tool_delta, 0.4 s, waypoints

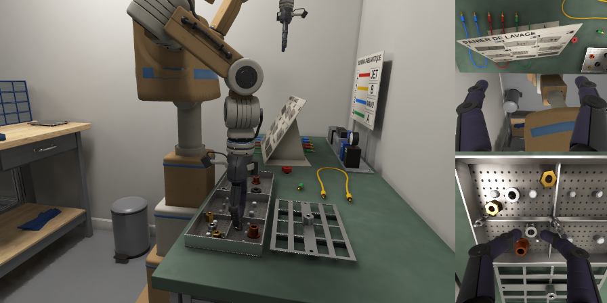R 28 299 572, 0 100 0, 25 0 97, 26, tips 0 -22 146, 0 21 147. L 238 -139 1245, 0 100 0, -16 0 -99, 126, tips 0 75 146, 0 -74 147. Base. Camera 1218, 0 25 97, 100 -1 0

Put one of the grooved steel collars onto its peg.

R500500514500499500501t500500500i500501500 L500499500500500500500
